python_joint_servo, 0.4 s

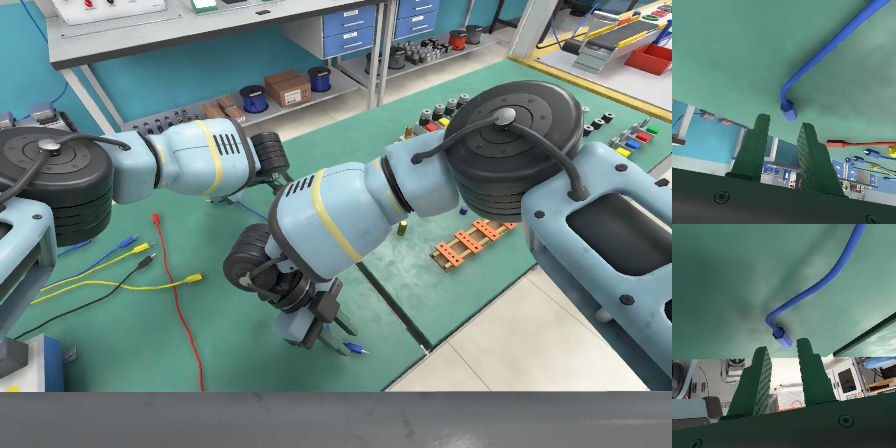R joints 115 -13 -122 88 -62 93 26, 306 -17 882, -29 -59 -76, 90 -43 0, 24. L joints 107 12 -119 57 -117 89 -53, 645 277 884, 21 71 -68, -96 29 0, 26. Torso joints 456. Base. Head 0 51. Camera 159 0 1366, 63 0 -78, 0 -100 0
right.servo_j([2.011, -0.218, -2.137, 1.530, -1.086, 1.621, 0.462])
right.gripper.move(0.024)
left.servo_j([1.863, 0.206, -2.086, 0.986, -2.043, 1.545, -0.933])
left.gripper.move(0.026)
torso.move(0.456)
base.move(0.000, 0.000, 0.000)
head.move(-0.001, 0.891)

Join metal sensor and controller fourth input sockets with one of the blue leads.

right.servo_j([1.970, -0.208, -2.149, 1.535, -1.124, 1.607, 0.476])
left.servo_j([1.843, 0.227, -2.102, 1.005, -2.074, 1.488, -0.941])
